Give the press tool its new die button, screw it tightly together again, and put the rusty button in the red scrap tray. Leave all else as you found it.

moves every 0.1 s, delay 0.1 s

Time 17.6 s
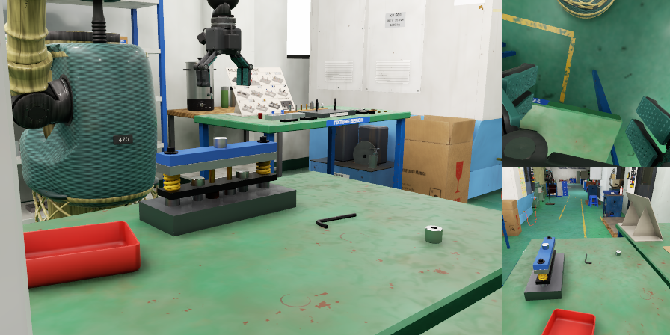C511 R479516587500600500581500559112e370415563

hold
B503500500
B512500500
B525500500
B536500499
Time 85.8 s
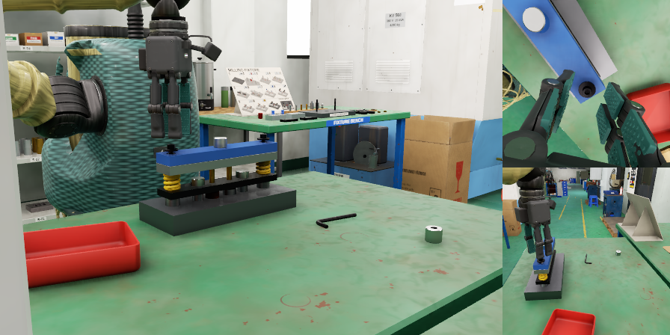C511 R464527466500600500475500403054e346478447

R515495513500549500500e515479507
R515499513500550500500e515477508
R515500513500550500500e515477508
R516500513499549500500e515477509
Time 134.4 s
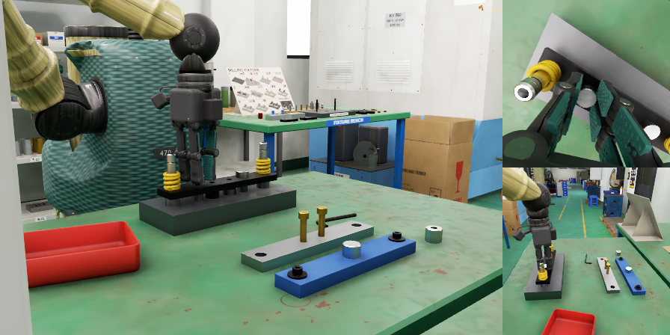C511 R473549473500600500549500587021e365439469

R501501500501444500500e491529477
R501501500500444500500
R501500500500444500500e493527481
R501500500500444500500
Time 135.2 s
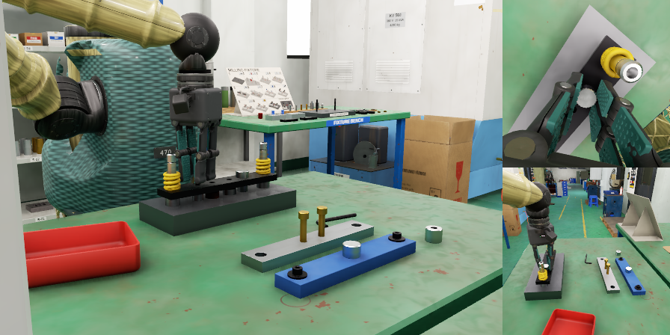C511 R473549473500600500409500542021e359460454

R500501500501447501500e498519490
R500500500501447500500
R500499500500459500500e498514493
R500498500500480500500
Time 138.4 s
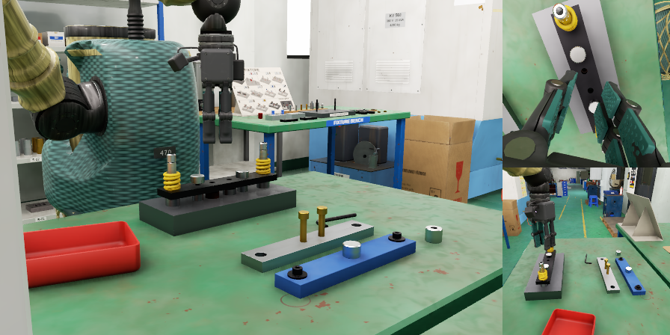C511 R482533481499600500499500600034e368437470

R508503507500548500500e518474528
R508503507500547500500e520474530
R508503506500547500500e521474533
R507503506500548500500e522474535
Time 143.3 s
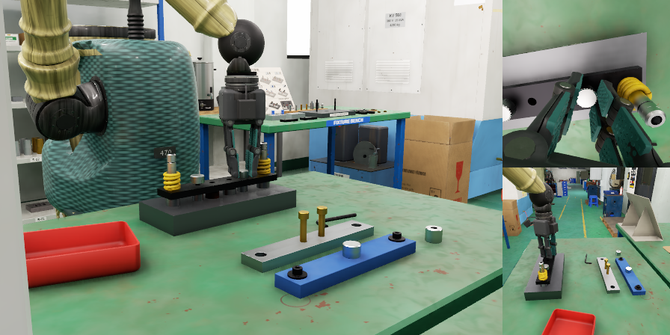C511 R493551490500600499594500533021e399418498

R500501501501445501500e481529455
R500501501501445501500
R499501500501445500500e485532460
R500501501501444500500
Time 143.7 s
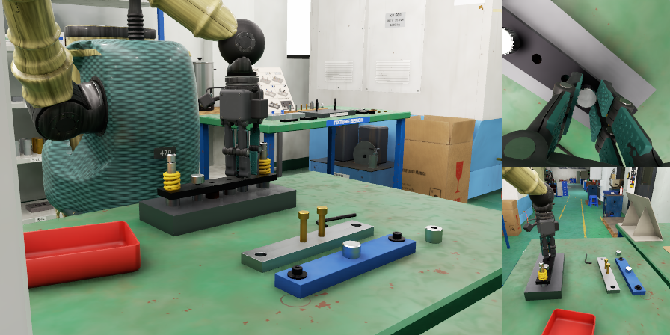C511 R493550490500600499540501592021e392429480

R500501501501444501500e489532466
R500501501501445501500
R500501501501445501500e491531472
R499501500501445500500
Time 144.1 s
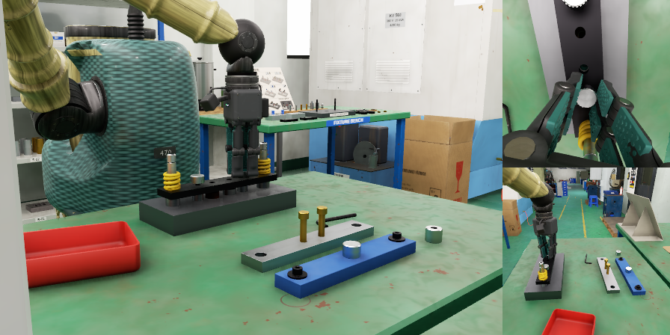C511 R493550490500600499460501592021e387441466

R499501500501445500500e494530476
R499501501500445501500
R500501501500445501500e497527481
R500501501500444501500
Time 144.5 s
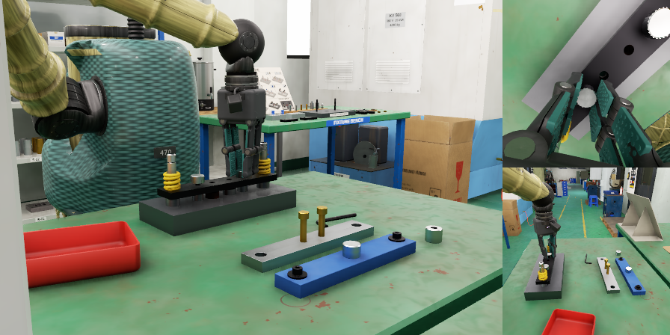C511 R493550490500600499406501533021e384453457

R499501500501444501500e498526483
R499501500501445501500
R499501500500445501500e499524486
R499501501500448501500
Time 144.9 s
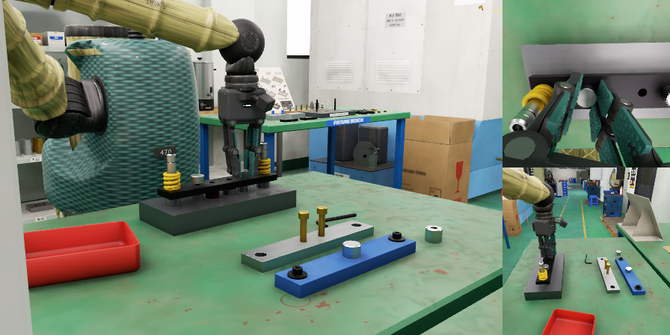C511 R493550490501600500411500454021e383463450

R499501501500467501500
hold
hold
hold
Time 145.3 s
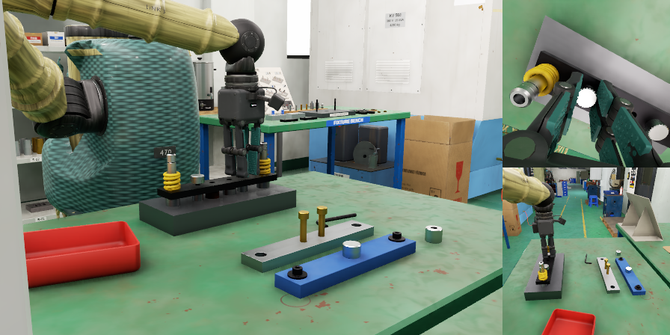C511 R493550490501600500436500423021e383469447

R500501500500501501510
R500500500500506501507
R500500500500525500500e501493504
R500499501500544500500
R500499501500553500500e502479512
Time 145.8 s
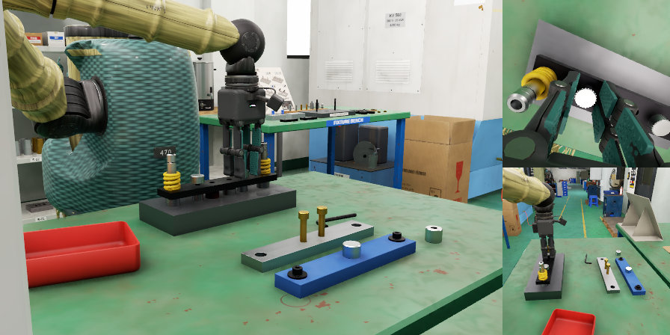C511 R493550490500600500424500435029e383467448

R501499501500555500500
R501500500500555500500e502478514
R500499500500555500500
R500499501500554500500e503476516
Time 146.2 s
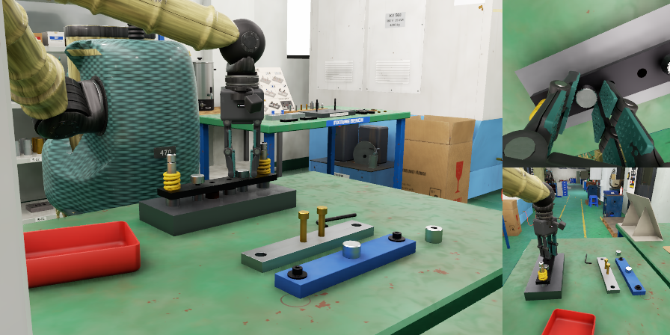C511 R493550490500600500400500509029e384458454

R500499501500554500500
R500500500500555500500e504475519
R500500500500555500500
R500499500500554500500e506474523
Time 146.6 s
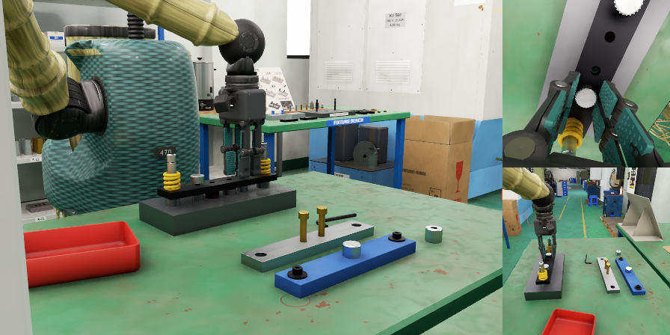C511 R493550490500600500439500579029e385447461

R500499501500554500500
R500499501500555500500e509472528
R500499500499555500500
R500500500499554500500e512472533
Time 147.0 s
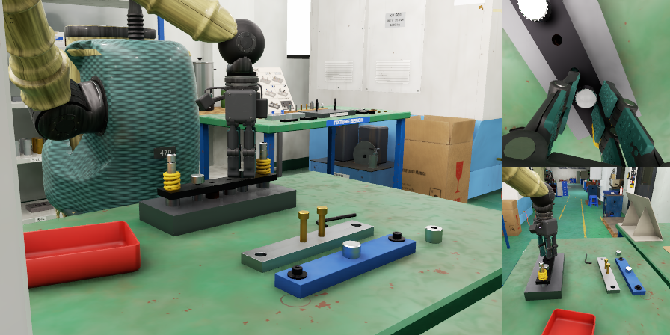C511 R493550490500600501516499599029e389435472

R500499501500554500500
R500499500500554500500e515474537
R501499500500554500500
R501500501500555499500e519476542
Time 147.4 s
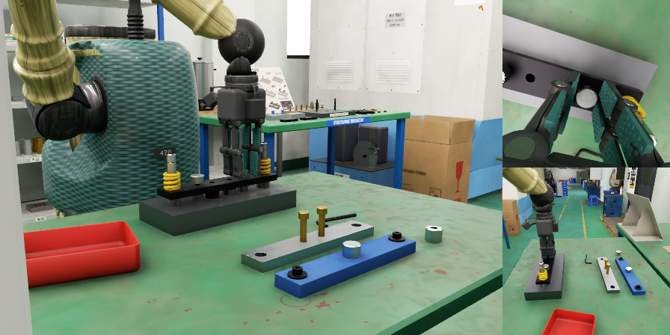C511 R493550490500600500583500556029e395423488

R500499500500555499500
R499499500500554500500e522480545
R500499500500554500500
R501500501500554500500e526486546
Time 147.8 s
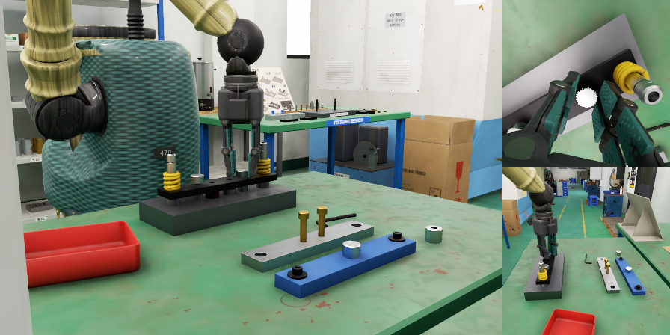C511 R493550490500600500598500478029e404414507

R500500501500554500500
R500500500500554500500e527492545
R500500500500550500500
R500500500500531500500
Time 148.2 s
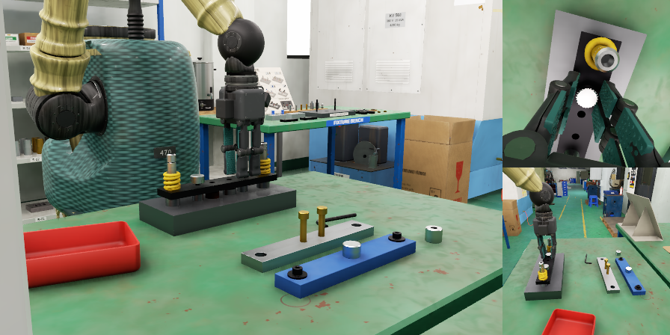C511 R493550490500600500550500414029e415409526

R500500500500508500471
R499501500500479500500e488501481
R499501500500456500500
R500501500500446500500e472507453
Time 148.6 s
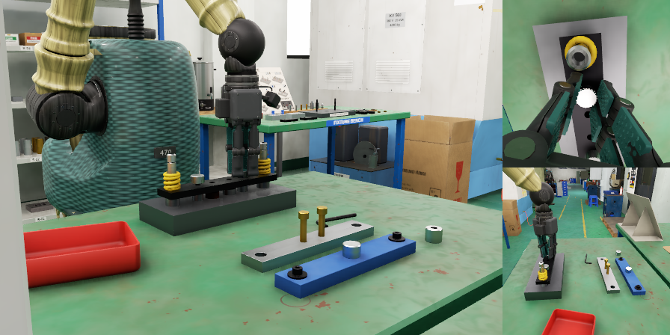C511 R493550490500600500537500407022e417408530

R500501500500444500500
R500501500500444500500e472514449
R500501500500444501500
R500501500501444501500e474521449
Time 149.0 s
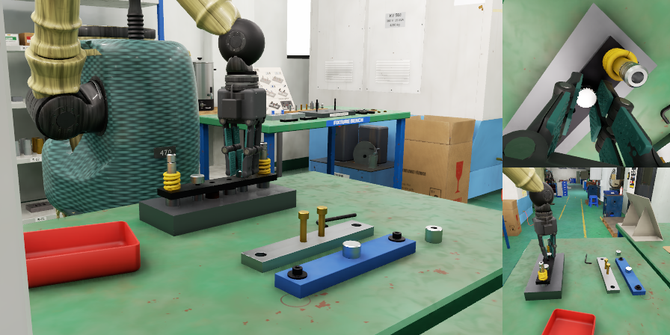C511 R493550490500600499593500462021e406412511

R500501500501444501500
R500501500501444500500e477527450
R500501500501444500500
R500501500501444501500e482530455
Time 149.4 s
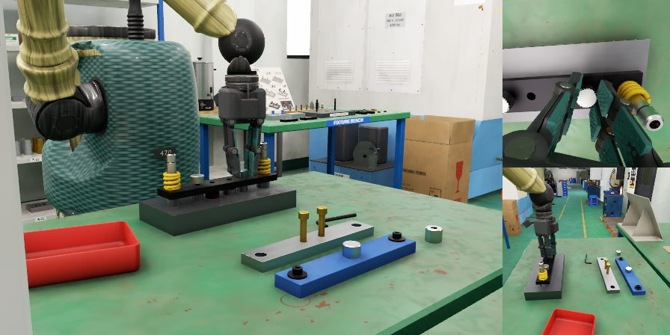C511 R493550490500600499591500542021e396421492

R500501500501444501500
R500501500501444500500e486532461
R500501500501445500500e487533463
R500501500500445500500
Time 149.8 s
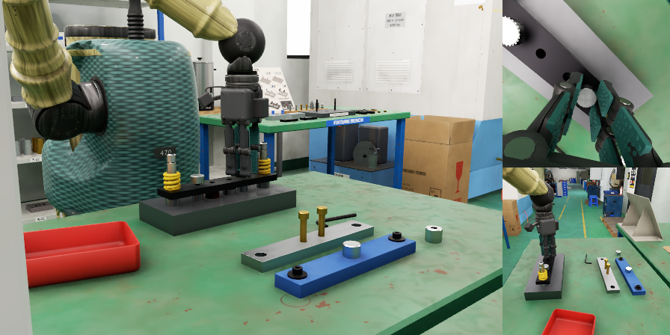C511 R493550490500600500531500595021e390433475

R500501500500444500500e491532470
R500501500500444500500
R500501500500444500500e494530475
R500501500500444501500
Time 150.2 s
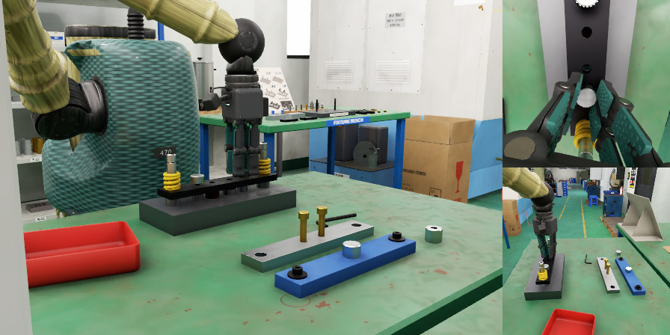C511 R493550490500600500451501587021e386445463

R500501500500444501500e496529479
R500501500500444501500
R500501500501444500500e497527483
R500501500501445501500e498525484
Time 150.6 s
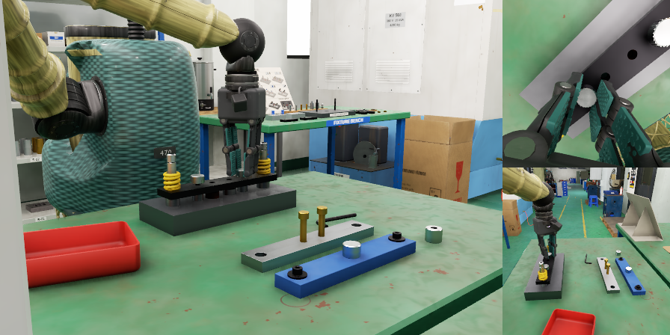C511 R493550490500600499403500524021e384456455

R500501500500445501500e499525485
R500501500500445501500
R500501500500449500500e500521489
R500501500500467500500
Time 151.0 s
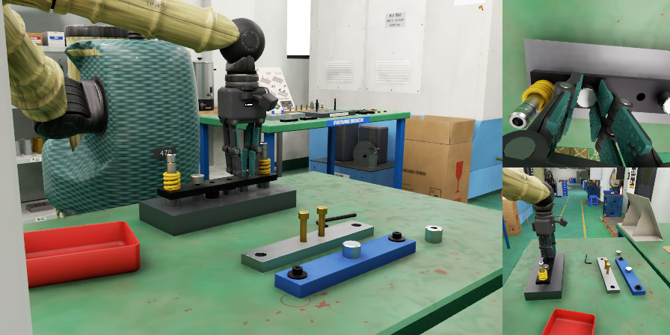C511 R493550490500600500416500445021e383466449

R500501500500487500500
hold
hold
R500501500500501500510
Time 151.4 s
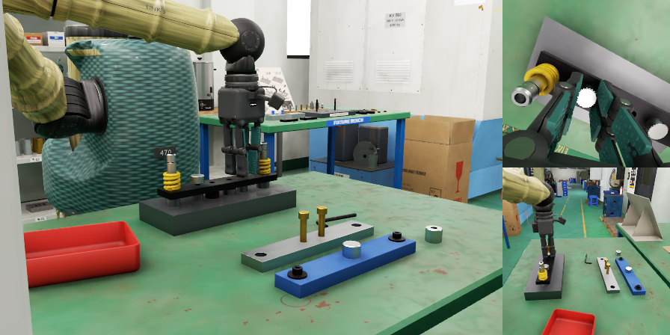C511 R493550490500600500436500423021e383469447

R500501500500506500507
R500500500500524500500e501492504
R500498501500544500500
R500498501500553500500e501480511
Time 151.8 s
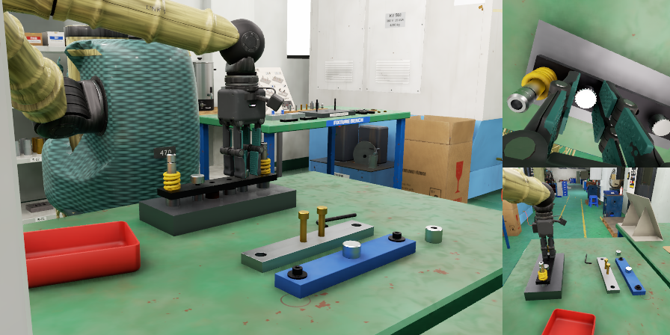C511 R493550490500600500424500435028e383468448

R501499501500554500500
R500500500500555500500e502478514
R500500500500555500500
R500500500500554500500e502477516
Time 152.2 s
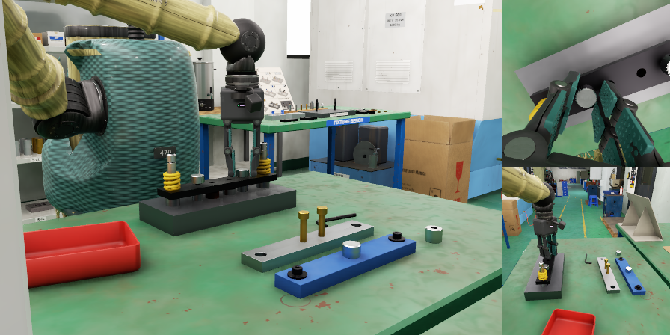C511 R493550490500600500400500509028e384459453

R500499500500554500500
R500499500500555500500e504475519
R500499501500555500500
R500500500500555500500e506473522
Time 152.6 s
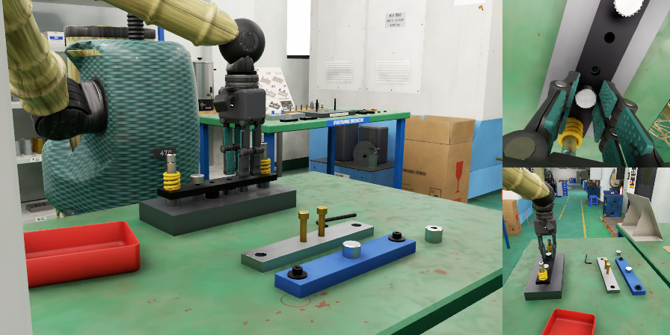C511 R493550490500600500439500579028e385448461

R500500500499554500500e507473524
R500499500499554500500
R500499501500554500500e510472530
R501499501500555499500
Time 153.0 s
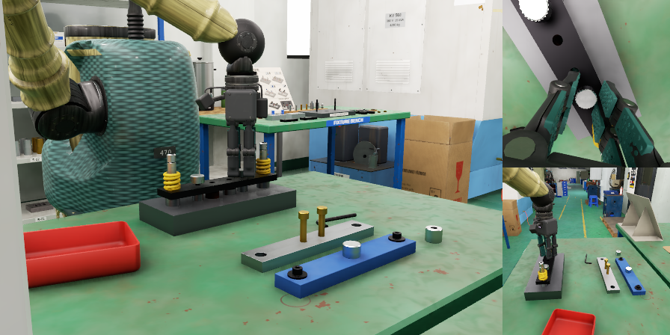C511 R493550490500600500515500599028e388436472

R501500500500555499500e513472535
R500499500500554500500
R500499500500554500500e517475539
R500499500500554500500
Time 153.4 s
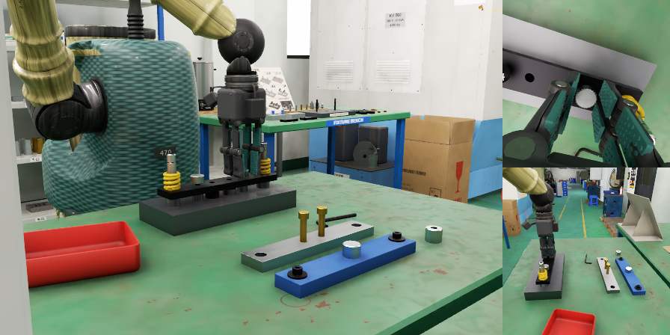C511 R493550490500600500583500556028e394424487

R500499501500554500500e520478543
R500499501500555500500
R500500501500555500500e524482545
R500500500500554500500
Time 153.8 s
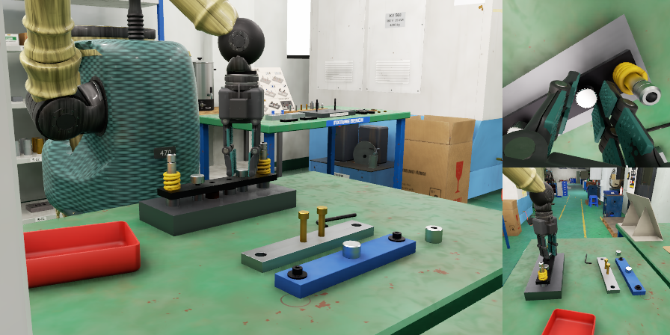C511 R493550490500600500597500478028e403414505

R500500500500554500500e525488545
R500500500499554500500
R500500500499550500500e525494543
R501500500500531499500
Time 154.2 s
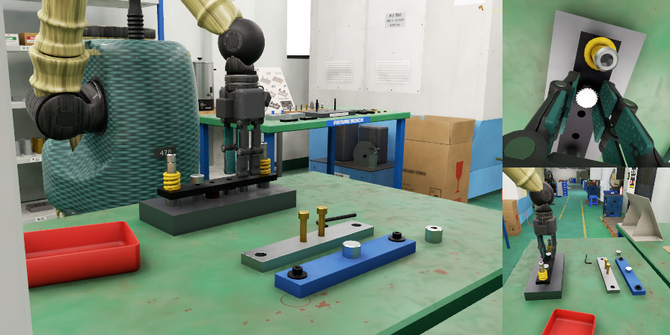C511 R493550490500600500550500414028e414409525

R500500500500508499472
R499500500500479500500
R500500501500456501500
R500500501500446501500e473508453
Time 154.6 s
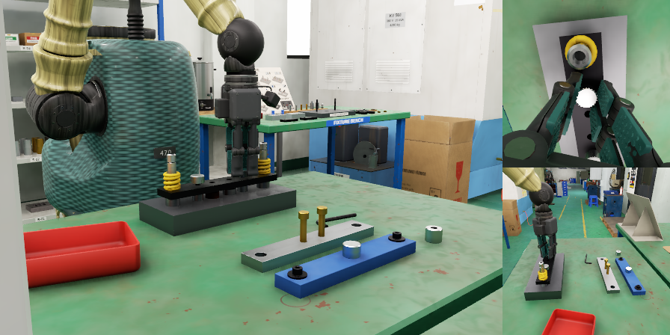C511 R493550490500600500537500407022e416408529

R500500501500444500500
R500500501501444500500e472515448
R500500501501444501500
R500500501501444501500e475522448
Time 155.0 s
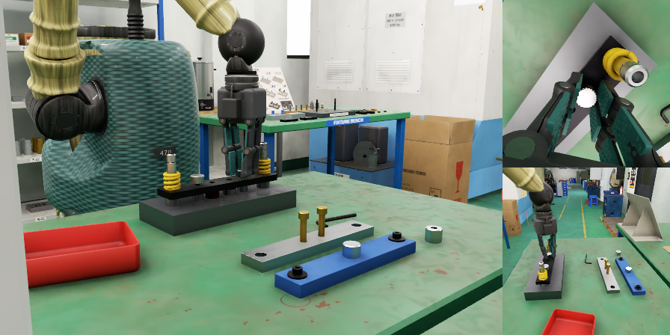C511 R493550490500600499593500462022e405412510

R500500501501444501500
R500500501501444501500e478527451
R500500501501445501500
R500500501501445501500e483530457
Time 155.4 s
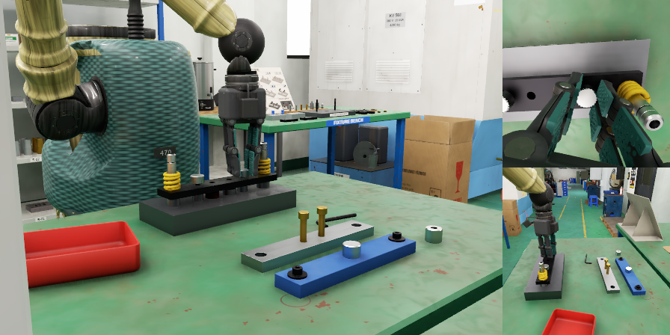C511 R493550490500600499590500543022e396422490

R500500501501444501500
R500500501501444500500e486532463
R500500501501445500500
R500500500500445500500e490532468
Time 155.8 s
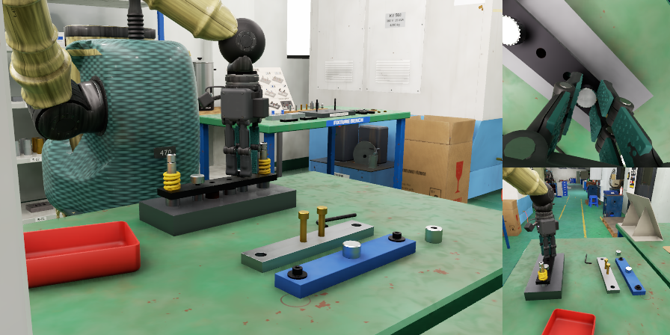C511 R493550490500600500530500595022e389434474

R500500500500445500500
R500500500501445501500e493530474
R500500500500445501500
R500500500500445500500e495529478
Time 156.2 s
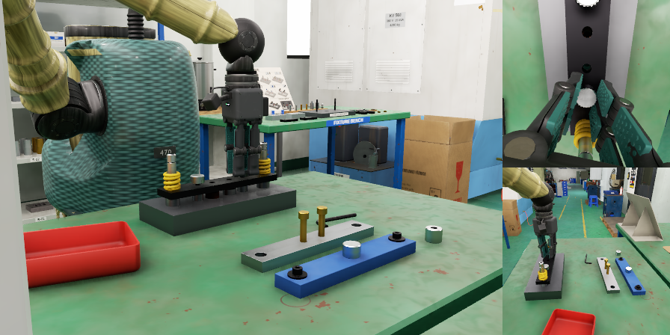C511 R493550490500600500451500587022e385446462

R500500500501445500500
R500500500500445501500e497526482
R500500500500445500500
R500500500500445500500e498524486
